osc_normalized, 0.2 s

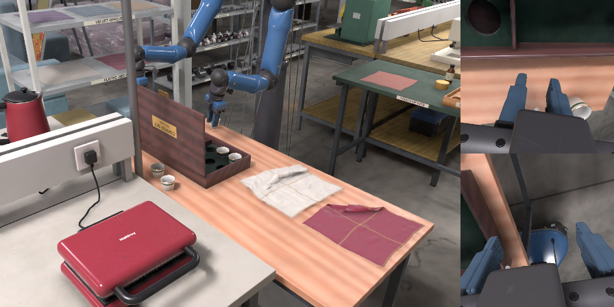R 634 -120 161, 0 0 -100, 0 -100 0, 94. L 449 188 118, -1 -21 -98, -7 -98 21, 28. Base. Camera 1583 1549 927, -59 -65 -48, -75 66 3

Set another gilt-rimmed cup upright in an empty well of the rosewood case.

[0.000, 0.000, 0.000, 0.000, 0.000, 0.000, -1.00, -0.228, -0.174, -0.008, 0.006, -0.008, -0.059, 0.41, 0.000, 0.000, 0.000]
